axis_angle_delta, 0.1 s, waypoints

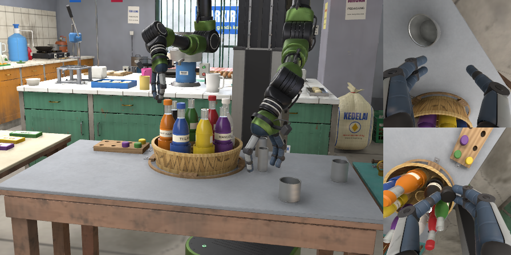R 419 -193 989, 0 -1 -100, -63 -77 1, 19, tips 0 -19 144, 12 18 146, -12 18 146. L 597 290 858, 0 0 -100, 89 -45 0, 76, tips 0 47 146, 12 -46 147, -12 -46 147. Base. Camera 1627 663 1210, -84 -50 -23, -51 86 1

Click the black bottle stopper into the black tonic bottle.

right position: 0.0 5.8 3.5; rotation: 0.38 -0.08 -0.92 1.7; gripper: 0.5; thumb: 0.0 2.7 -1.3; index: 0.0 -2.4 -1.1; middle: 0.0 -2.3 -1.0
left position: 0.0 0.0 0.0; rotation: 0.23 -0.10 -0.97 0.3; gripper: 7.6; thumb: 0.0 0.0 0.0; index: 0.0 0.0 -0.1; middle: 0.0 -0.1 0.0
base: 0.0 0.0 0.0
